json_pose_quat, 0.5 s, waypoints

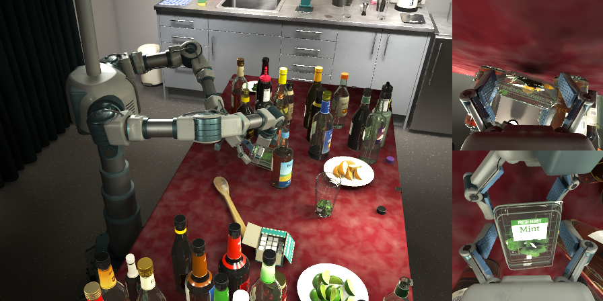R 597 -112 955, -13 31 -94, 47 86 21, 96. L 572 -99 931, 58 -39 -71, 42 90 -15, 94. Camera 215 -1507 1963, 14 81 -57, 98 -17 0
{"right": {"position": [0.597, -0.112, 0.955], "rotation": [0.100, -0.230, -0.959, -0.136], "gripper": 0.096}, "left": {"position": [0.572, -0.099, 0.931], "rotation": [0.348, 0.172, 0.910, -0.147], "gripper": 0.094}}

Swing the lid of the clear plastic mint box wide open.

{"right": {"position": [0.604, -0.115, 0.952]}, "left": {"gripper": 0.086}}
